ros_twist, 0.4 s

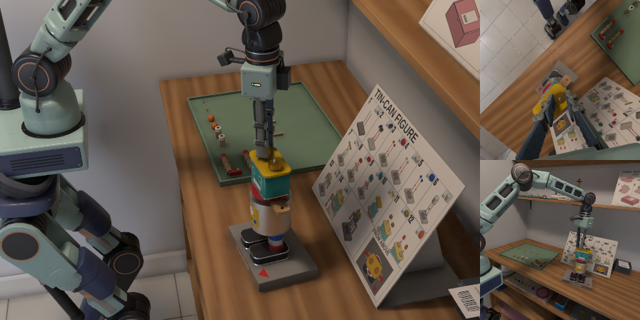R 467 -359 267, 0 0 -100, 45 89 0, 25. Base. Camera 222 -1551 1012, 14 83 -54, 98 -18 -4

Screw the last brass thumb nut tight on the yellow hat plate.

twist: {linear: {x: 0.000, y: 0.000, z: 0.000}, angular: {x: 0.00, y: -0.01, z: 0.19}}
gripper: {position: 0.040}
cmd_vel: {linear: {x: 0.000, y: 0.000}, angular: {z: 0.000}}
